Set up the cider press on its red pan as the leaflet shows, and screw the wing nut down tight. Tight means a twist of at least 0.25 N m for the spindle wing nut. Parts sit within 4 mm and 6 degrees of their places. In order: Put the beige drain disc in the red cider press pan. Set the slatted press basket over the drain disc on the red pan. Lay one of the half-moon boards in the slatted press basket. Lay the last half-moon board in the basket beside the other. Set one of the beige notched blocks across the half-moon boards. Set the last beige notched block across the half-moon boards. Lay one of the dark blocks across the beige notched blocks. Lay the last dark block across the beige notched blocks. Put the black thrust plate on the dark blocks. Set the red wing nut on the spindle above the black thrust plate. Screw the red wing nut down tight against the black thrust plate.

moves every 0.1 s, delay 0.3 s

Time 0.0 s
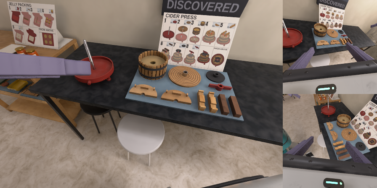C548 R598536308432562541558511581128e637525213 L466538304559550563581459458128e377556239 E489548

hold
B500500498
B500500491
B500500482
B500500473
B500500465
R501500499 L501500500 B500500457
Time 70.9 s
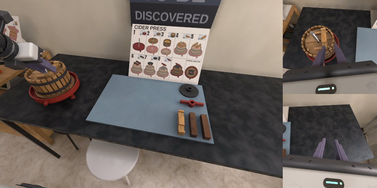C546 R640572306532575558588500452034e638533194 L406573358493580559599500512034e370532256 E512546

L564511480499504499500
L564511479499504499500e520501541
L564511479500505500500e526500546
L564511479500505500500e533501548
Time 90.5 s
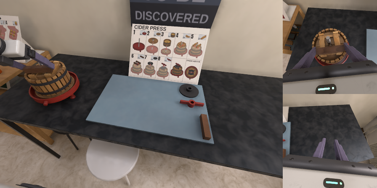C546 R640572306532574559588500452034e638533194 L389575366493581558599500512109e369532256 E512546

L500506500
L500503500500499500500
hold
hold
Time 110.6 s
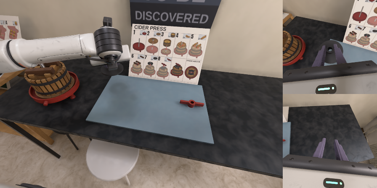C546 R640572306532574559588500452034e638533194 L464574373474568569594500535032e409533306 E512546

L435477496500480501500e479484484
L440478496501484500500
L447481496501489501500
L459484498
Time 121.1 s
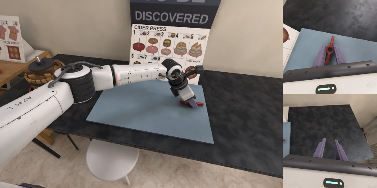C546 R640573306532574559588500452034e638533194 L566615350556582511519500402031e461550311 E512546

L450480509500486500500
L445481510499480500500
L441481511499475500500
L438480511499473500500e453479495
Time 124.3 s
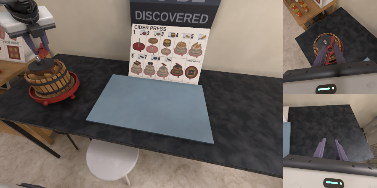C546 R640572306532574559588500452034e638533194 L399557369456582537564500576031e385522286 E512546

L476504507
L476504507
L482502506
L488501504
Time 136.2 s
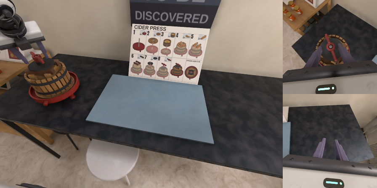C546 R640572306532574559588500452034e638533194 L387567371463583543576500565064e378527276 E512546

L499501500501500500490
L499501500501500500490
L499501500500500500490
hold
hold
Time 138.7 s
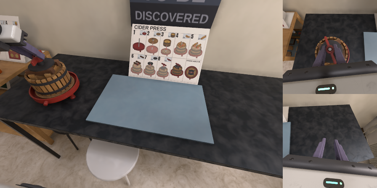C546 R640572306532574559588500452034e638533194 L388567374499582557600500501031e372530264 E512546

L502500499501520500500
L502500499500520500500
L502500500500518500500
L502500500500515500500
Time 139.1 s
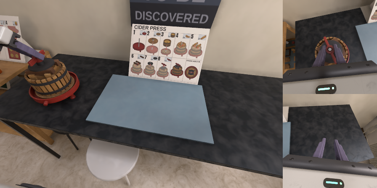C546 R640572306532574559588500452034e638533194 L388567374515582555597500474031e372530264 E512546

L501500499500512500500
L502500499500510500500
L501500500500507500500
hold
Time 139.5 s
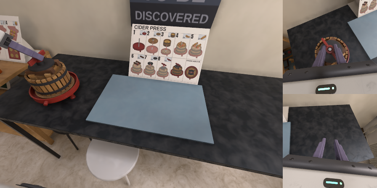C546 R640572306532574559588500452034e638533194 L389567374527582551589500454032e373530266 E512546

L501500500
hold
L501500500500504500528
hold
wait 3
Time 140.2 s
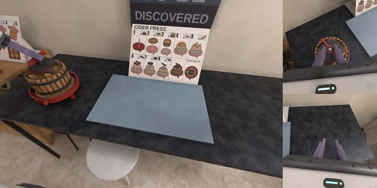C546 R640572306532574559588500452034e638533194 L389567374529582550586499450032e373530267 E512546

hold
L500499499
L497492495
L494483489
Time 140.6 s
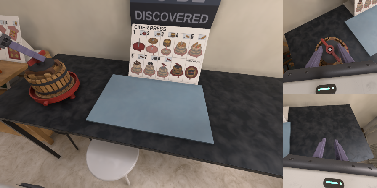C546 R640572306532574559588500452034e638533194 L389567374531582549585500448060e374530268 E512546

L495474479500498500500
L500471470500495501500
L507474466500489501500
L514481466499485500500
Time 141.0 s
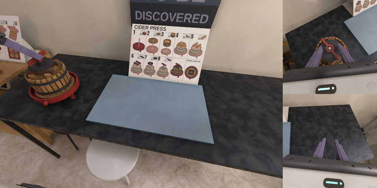C546 R640572306532574559588500452034e638533194 L388563371531582549585500447060e373530267 E512546

L518487466499483499500
L520490467500483499500
Re500499500 L518492472500487500500e498507487
L514494480499492500500
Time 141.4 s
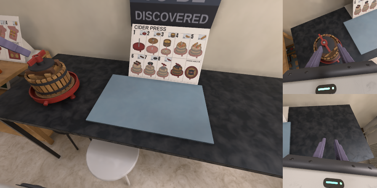C546 R640572306532574559588500452034e638533194 L391553357522582553592501460060e369531255 E512546

L508498490
hold
hold
hold
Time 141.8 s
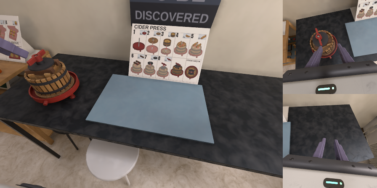C546 R640572306532574559588500452034e638533194 L398548346511582557598501480060e368533248 E512546

hold
hold
L501500500
hold
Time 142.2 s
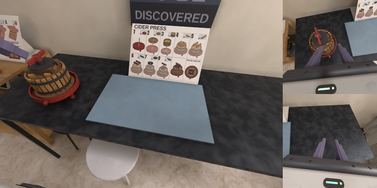C546 R640572306532574559588500452034e638533194 L399548345511582556598500480060e368533248 E512546

hold
hold
hold
hold
hold
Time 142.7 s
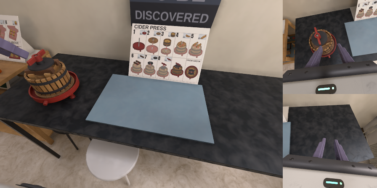C546 R640572306532574559588500452034e638533194 L399548345511582556598500480060e368533248 E512546

hold
hold
hold
hold
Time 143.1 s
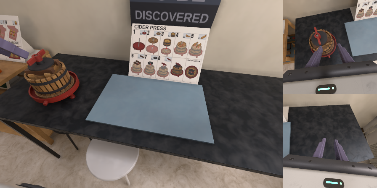C546 R640572306532574559588500452034e638533194 L399548345511582556598500480060e368533248 E512546

hold
hold
hold
hold
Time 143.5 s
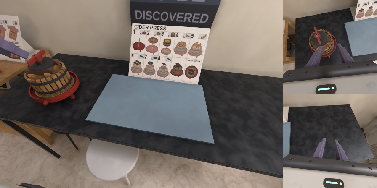C546 R640572306532574559588500452034e638533194 L399548345511582556598500480060e368533248 E512546

done
